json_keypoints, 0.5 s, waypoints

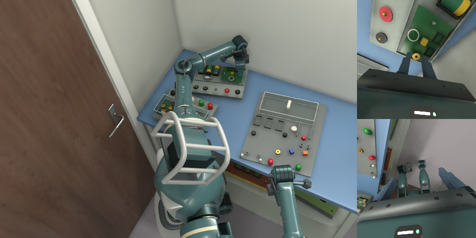R 334 -113 1103, 0 0 -100, 0 -100 0, 110. L 374 642 920, 0 0 -100, 18 98 0, 29. Base. Camera 93 -585 2477, -4 55 -84, 98 -15 -15
{"right": {"points": [333.9, -113.4, 1222.8, 334.0, -48.2, 1102.9, 333.7, -178.2, 1102.7]}, "left": {"points": [373.7, 642.4, 1039.6, 378.3, 666.1, 919.6, 369.6, 618.0, 919.7]}, "base": [0.0, 0.0, 0.000]}

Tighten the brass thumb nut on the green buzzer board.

{"right": {"points": [334.0, -113.4, 1223.1, 334.1, -48.1, 1103.2, 333.8, -178.1, 1102.9]}, "left": {"points": [374.9, 642.3, 1030.4, 379.5, 666.0, 910.3, 370.9, 618.0, 910.4]}}
